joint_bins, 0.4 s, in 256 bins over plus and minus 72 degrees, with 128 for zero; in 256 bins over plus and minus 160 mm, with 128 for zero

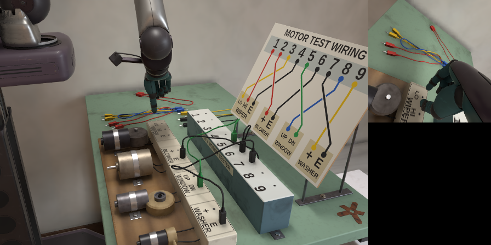R joints 1 52 -35 121 -102 -66 6, 360 -61 119, 3 -1 -100, 22 98 0, 9, tips 15 30 124, 15 64 126, 6 43 74, -10 40 66, -21 39 60. Torso joints 800. Base. Camera 148 -930 489, 30 85 -43, 94 -33 0

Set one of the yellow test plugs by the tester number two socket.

112 137 139 129 132 129 158 24 128 128 128 128 128 128 128 128 128 128 128 128 128 128 128 128 128 128 128
